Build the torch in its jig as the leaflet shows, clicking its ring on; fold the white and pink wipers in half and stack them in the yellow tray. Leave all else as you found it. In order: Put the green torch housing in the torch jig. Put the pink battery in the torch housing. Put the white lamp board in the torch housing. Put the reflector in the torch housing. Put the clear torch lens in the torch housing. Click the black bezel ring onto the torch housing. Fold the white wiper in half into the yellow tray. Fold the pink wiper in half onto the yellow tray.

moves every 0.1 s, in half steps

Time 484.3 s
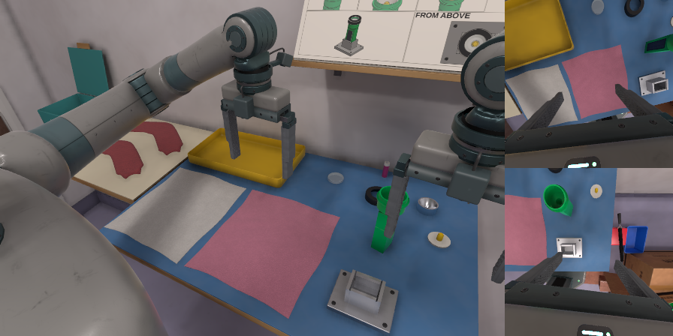C536 R561595323501600500579499439128e607566257 L497596386500600500579500439128e434564422

R500502497 L500500497
B496504500
B487513499
B476523499
B470529500
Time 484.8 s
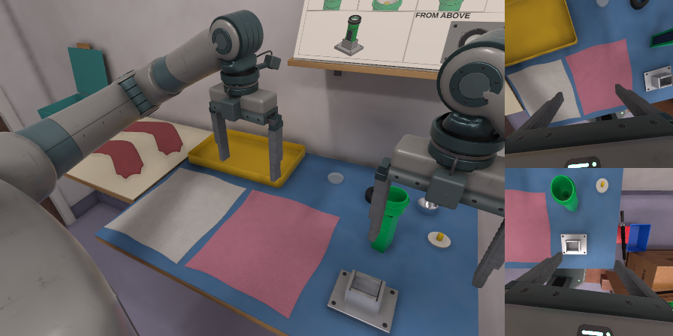C536 R551596322500600500579500439128e599566257 L488597385499600500579500438128e426564421

B470530500
B477524500
B488512501
hold
R513508502
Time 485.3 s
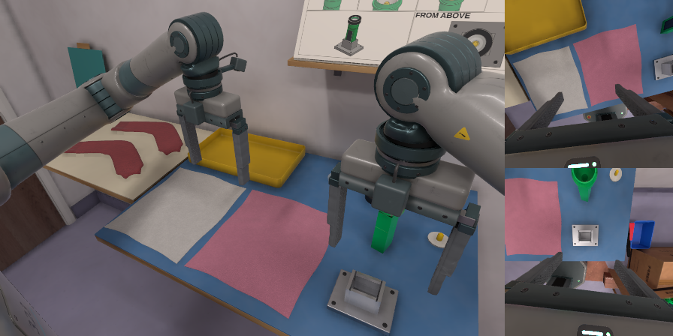C536 R539595320501600500579499438128e585566256 L476596383500600500579500438128e412565420

hold
hold
hold
hold
hold
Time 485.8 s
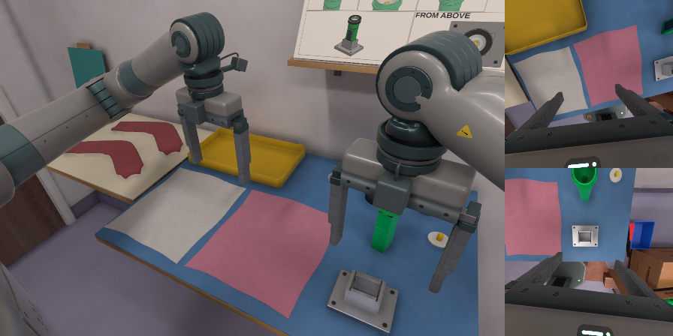C536 R539595320501600500579499439128e586566257 L475596384500600500579500439128e411565420

hold
hold
hold
R507502526500524500492e497468530
R517502557500552500483e494436538 Le481506503
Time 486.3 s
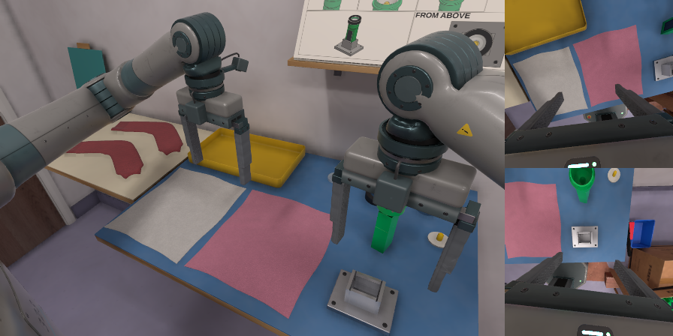C536 R540595322500600500575499434113e586565257 L476596384500600500579500438128e411565420

R527502586500576500500e492412548
R530502602500588500490e484398560
R533502608501594499500e478402568
R534502609503596497492e475424577
R534506606504598499500e472452585
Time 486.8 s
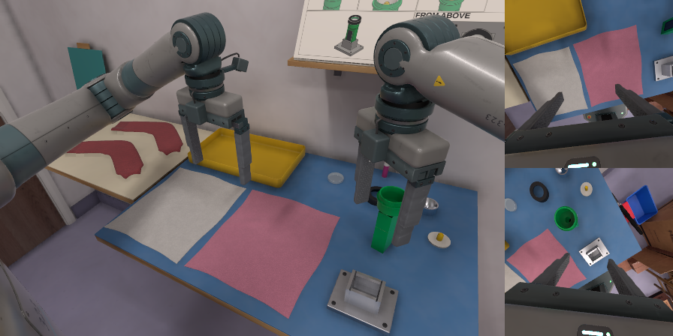C536 R546595343500600498523498403093e583548266 L476596384500600500579500439128e412565420

R533510602504598499497
R532520604504594499500
R530528602501588499500
R526536595501576499500
R522538580501564499500
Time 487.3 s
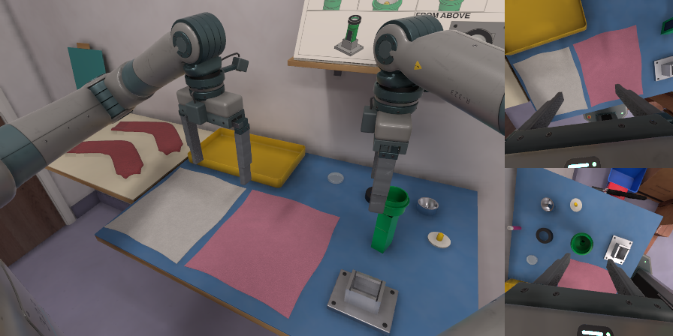C536 R552600364499600499462499407090e579546281 L476596384500600500579500438128e412565420

R516530553503542497500
hold
hold
R500504500503502500500
hold
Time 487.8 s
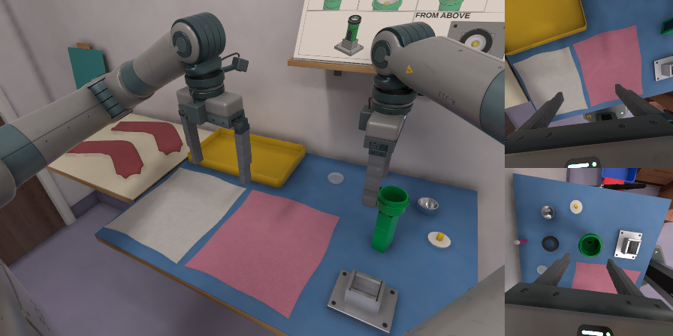C536 R553603369500600500450500414090e577548286 L476596384500600500579500438128e412565420

hold
R510520493
R520540487
R529556482
R532562479
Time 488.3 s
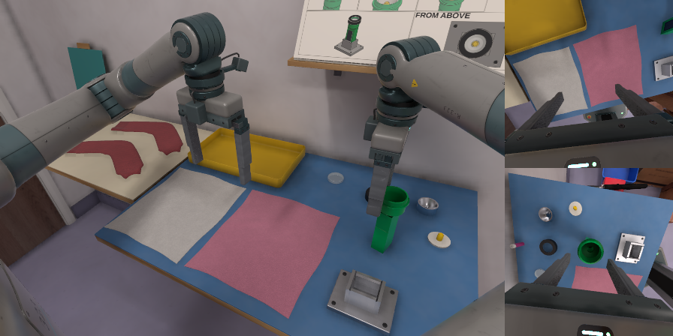C536 R556607368500600500450500413090e578551284 L476596384500600500579500438128e412565420

R532564479
R529560482
R520542487
hold
hold
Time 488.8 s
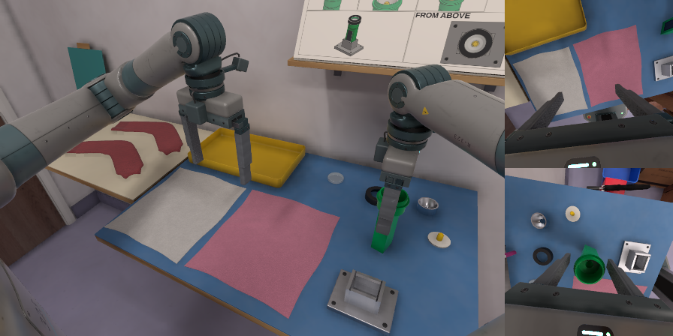C536 R561617365500600500450500413090e580556280 L476596384500600500579500438128e412565420

R502504496
hold
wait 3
R500502494
hold
hold
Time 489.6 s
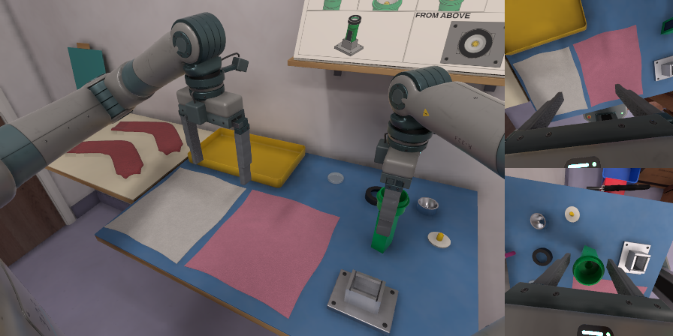C536 R561618364500600500450500413090e580556279 L476596384500600500579500438128e412565420

hold
R500502497500500500460
R500502497500500500460
R500502497501500501460
R501500499501500501460
R501500499500500500490
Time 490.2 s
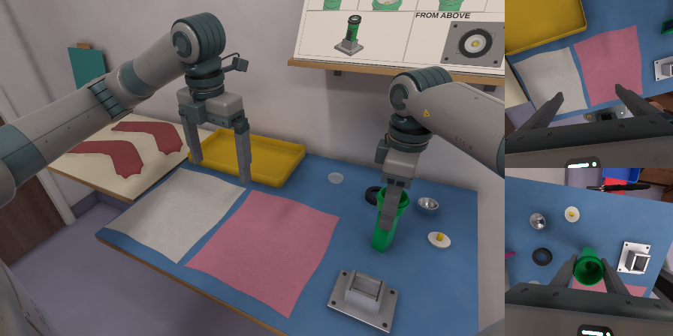C536 R561618364500600500450500413057e580556279 L476596384500600500579500438128e412565420

R501502499500500500490
R500502497500500500490
hold
hold
hold
hold
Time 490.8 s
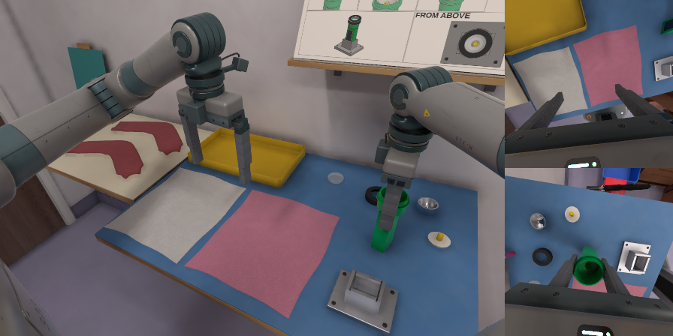C536 R561618364500600500450500414057e580557279 L476596384500600500579500438128e412565420

R499476496
R497452494500494500500
R497446494500470500500e492464512
R498456491500440500500
R496470490500418500500
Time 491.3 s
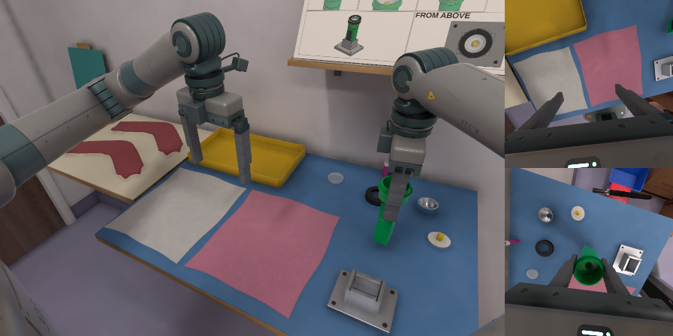C536 R561610364500600500468500405057e580552279 L476596384500600500579500438128e412565420

R498476491500408500500
R496480490500404500500
R495482488500402500500
R494484487500402500500
R494484484500402500500
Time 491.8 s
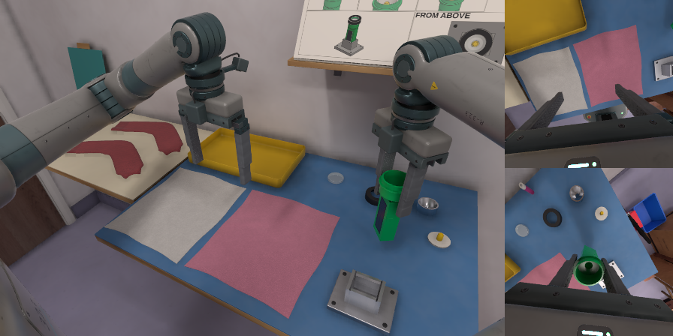C536 R560606362500600500534500406057e580551278 L476596384500600500579500438128e412565420

R493486480500404500500
R488488475500404500500
R482486465500402500500e500490497
R474484456500404500500e502486490
R470484446500412500500
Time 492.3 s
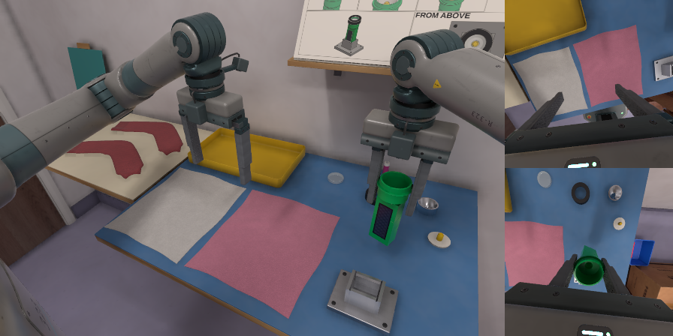C536 R556603356500600500586500449057e581550274 L476596384500600500579500438128e412565420

R469488442499424501500
R477492456499448501500
R487498474
hold
hold
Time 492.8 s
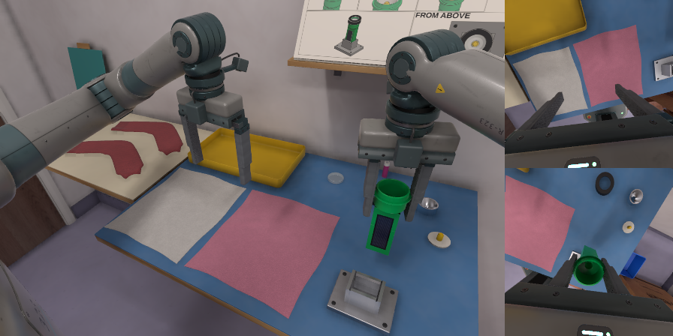C536 R552601350500600499597500475057e583550269 L476596384500600500579500438128e412565420

hold
hold
R487500474
R474500451501500499500
R461500430
R457500420
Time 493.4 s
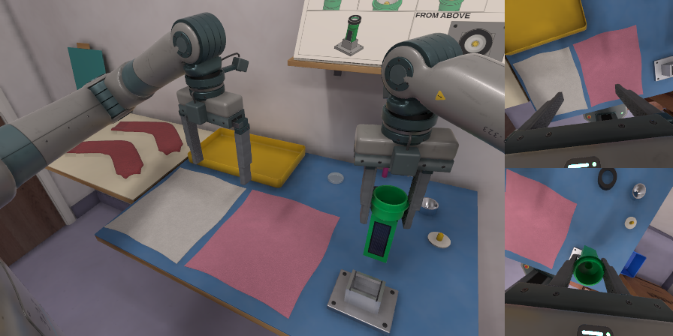C536 R550601346501600500597499475057e584550265 L476596384500600500579500438128e412565420

R456502421
R460506429500500500500
R471512448
R485520468
R494528484e498504513
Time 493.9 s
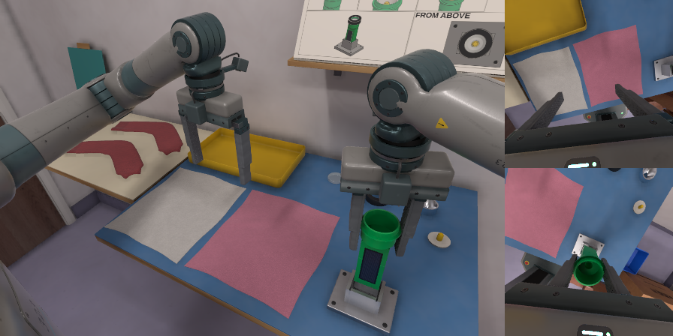C536 R542602332501600501597499475057e585551258 L476596384500600500579500438128e412565420

R498534491e498504515
R499540496
R500546497
R501550499
R500552497
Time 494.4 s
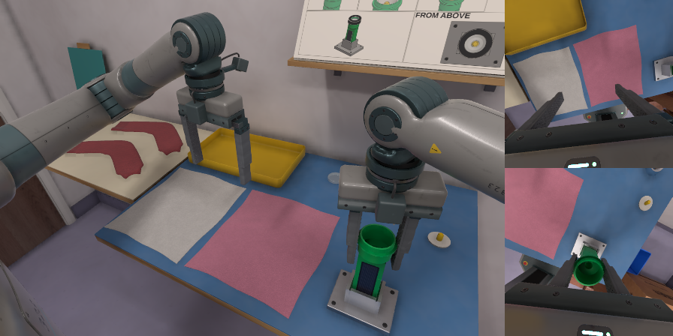C536 R542610331501600500597499475057e586555257 L476596384500600500579500438128e412565420

R500538497
R500522497
hold
hold
hold
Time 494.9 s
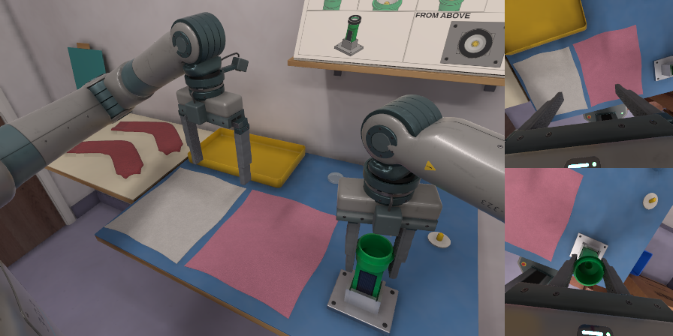C536 R541615331501600500597499475057e586557257 L476596384500600500579500438128e412565420

R500504497500500500517
hold
hold
hold
R501496499
R501476499
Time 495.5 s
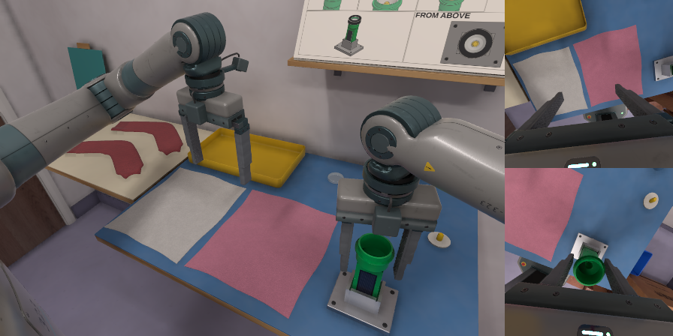C536 R541615331501600500597499475074e586557257 L476596384500600500579500438128e412565420

R501452499
R500426497
R500412497
R502412496
R502424496
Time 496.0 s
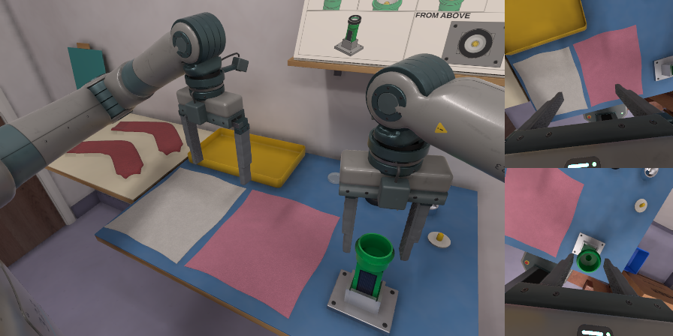C536 R541601332501600501597499475074e585550257 L476596384500600500579500438128e412565420

R502450496e493462519
R502474496
hold
R500498497
hold
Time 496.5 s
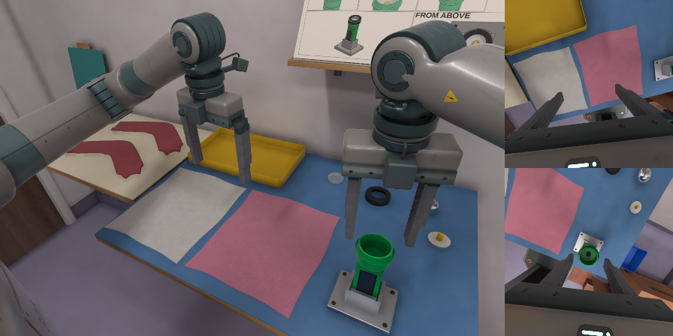C536 R541595331501600500597499475074e585546257 L476596384500600500579500438128e412565420

hold
R513512526507502499492
R525522558511506498482
R538534590517508495500
R545542613522510494489
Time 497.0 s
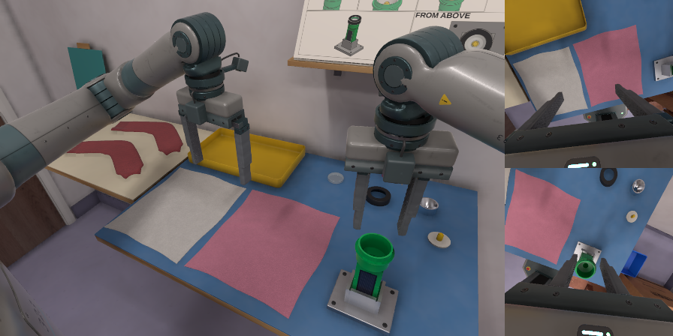C536 R545598341503600506596499472046e584548260 L476596384500600500579500438128e412565420

R550546624523512493500
R553548627526512493491e485526570
R555546629526514493500e484524569
R555546629527514491500
R555546629526514490500
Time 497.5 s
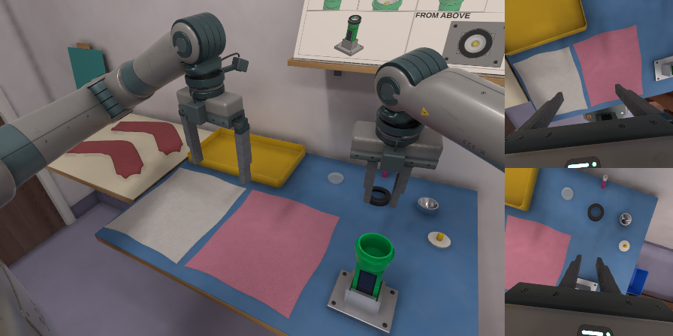C536 R556607367508597521593500463036e583554271 L476596384500600500579500438128e412565420

R553546630525512488500
R555544629526512487500
R555546629526512487500
R557544629526512487500
R555544626525512488500
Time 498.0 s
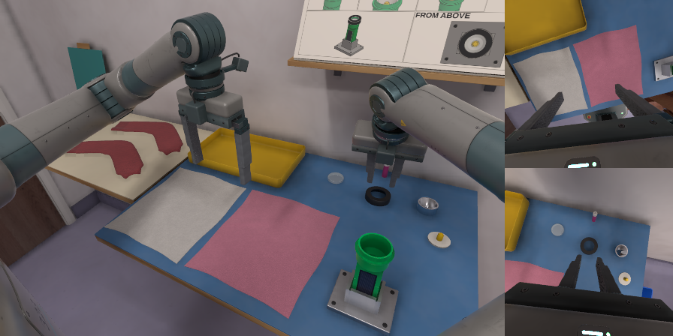C536 R567616394518592535590500455036e578561284 L476596384500600500579500438128e412565420

R548538616523512490500
R541534595522510491500
R528520564
hold
hold
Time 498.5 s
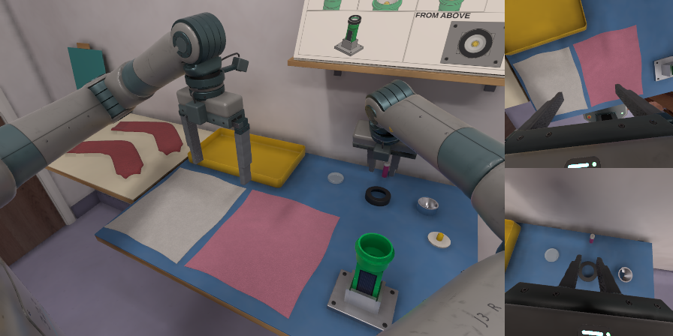C536 R574621409524587543587501451036e573566294 L476596384500600500579500439128e412565420

R501502501
hold
hold
hold
R511508515
R521516529
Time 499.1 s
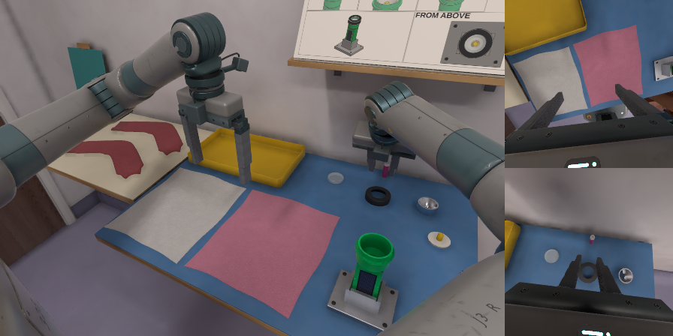C536 R574621410524587544587501451036e573567294 L476596384500600500579500438128e412565420

R529522544
R532526550
R534526553500502497500
R534526553
R532526550
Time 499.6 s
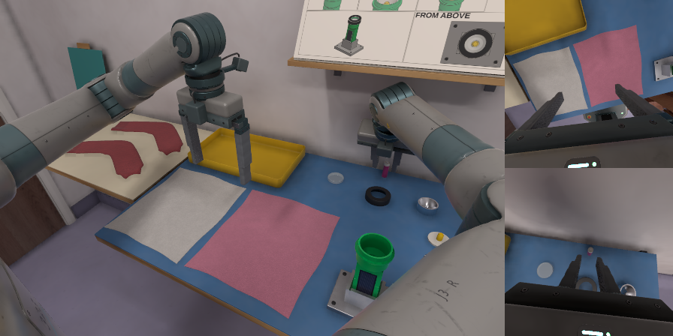C536 R581626420524587543587500450036e567569304 L476596384500600500579500439128e412565420

R530524545
R521518529
R512508516
hold
R501500499
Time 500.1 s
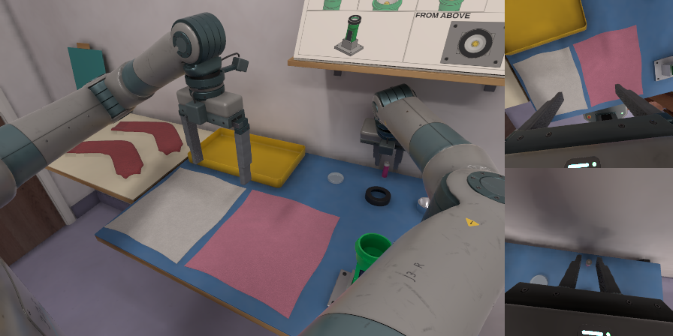C536 R584629426525587543587500450036e561570311 L476596384500600500579500438128e412565420

hold
hold
R500502497500500500464
hold
hold
R500500497
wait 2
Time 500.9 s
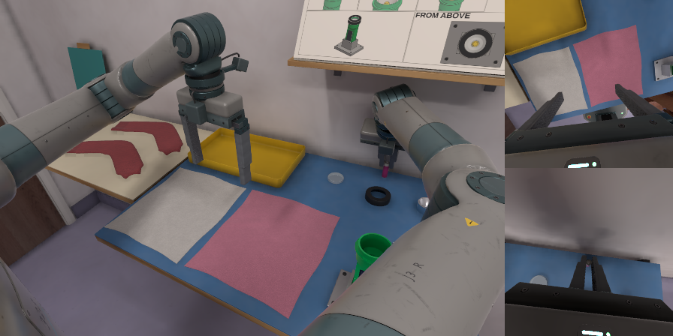C536 R585629427525587543587500450013e561570311 L476596384500600500579500438128e412565420

R487494474
R474486451
R463474423501498501500
R455464406501496501500
R450452394501492501500
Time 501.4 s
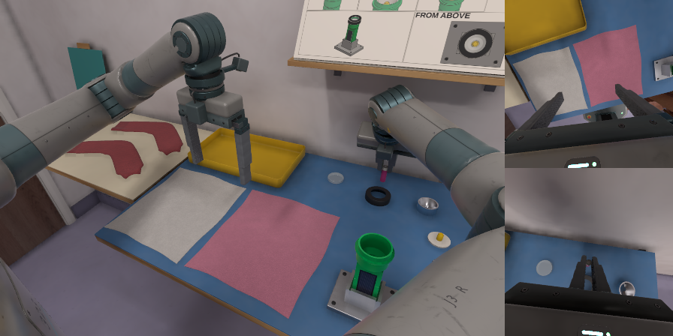C536 R579625415525586544587500451013e569568301 L476596384500600500579500438128e412565420

R449444387499488501500
R449436384499484501500
R451432383499484501500
R451430383497484503500
R453430383497484503500
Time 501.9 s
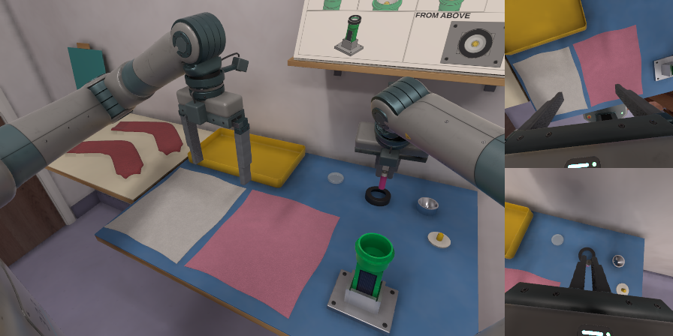C536 R568611393521586547592500460013e580562280 L476596384500600500579500438128e412565420

R452430384499484501500
R452430384499484501500
R451430383499484501500
R452430382499484501500
R452430382499484501500
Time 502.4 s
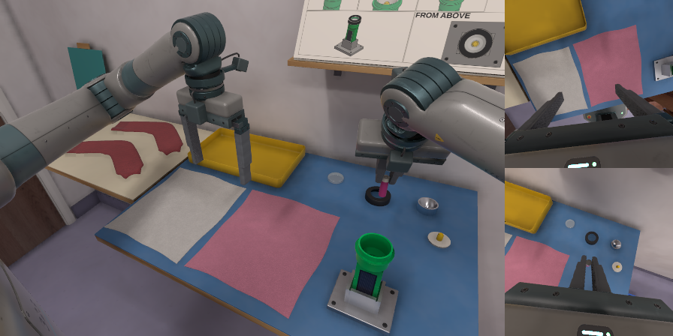C536 R558597370516586549595500470013e585555261 L476596384500600500579500438128e412565420

R452432382499482501500
R452432382499482501500
R451438380499482501500
R448454377499482501500e501470426
R447474376499480501500e498480423
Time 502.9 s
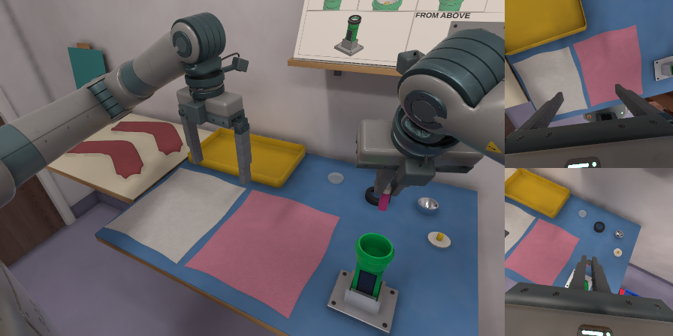C536 R549585349510586550598500480013e586550243 L476596384500600500579500438128e412565420

R452496387499480501500e498494429
R462510408499482501500e496498445
R476514441499486501500
R487510468
hold
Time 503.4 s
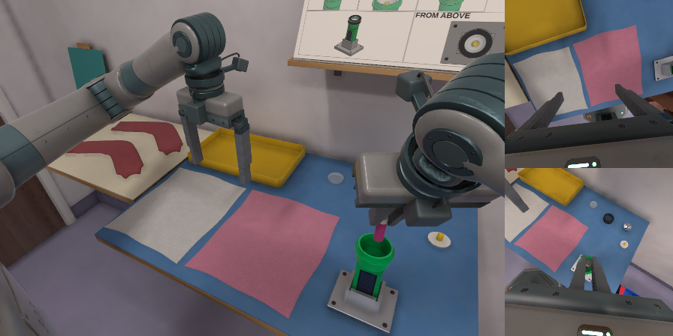C536 R542586333505586550600500491013e585550228 L476596384500600500579500438128e412565420

hold
hold
hold
R500514494
R499526496
R499534496
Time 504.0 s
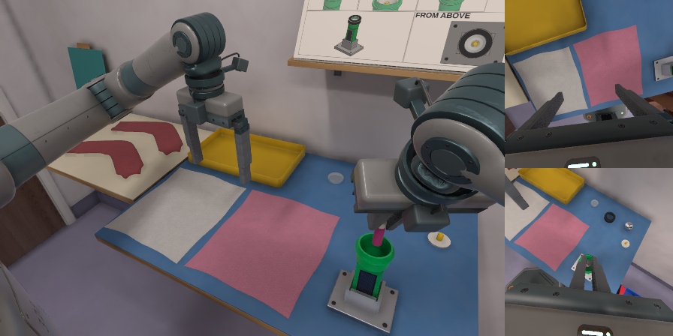C536 R541588332504586550600500492013e585551227 L476596384500600500579500438128e412565420

R500534497
R502538496
R503544497
R500548497
R500548497
